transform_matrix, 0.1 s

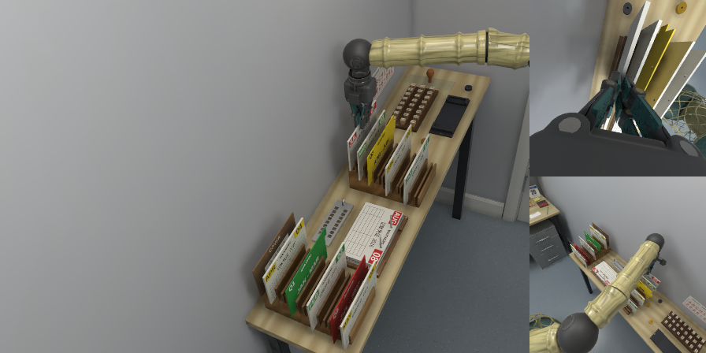R 914 -391 234, 0 0 -100, -100 1 0, 4. Base. Camera 367 791 1317, 46 -55 -70, -85 -49 -17
matrix: -0.006 -1.000 0.002 0.914 -1.000 0.006 0.002 -0.391 -0.002 -0.002 -1.000 0.234; gripper: 0.004
base: 0.000 0.000 0.000

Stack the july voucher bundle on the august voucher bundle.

matrix: -0.024 -1.000 0.006 0.914 -0.999 0.024 0.021 -0.386 -0.022 -0.005 -1.000 0.290; gripper: 0.000
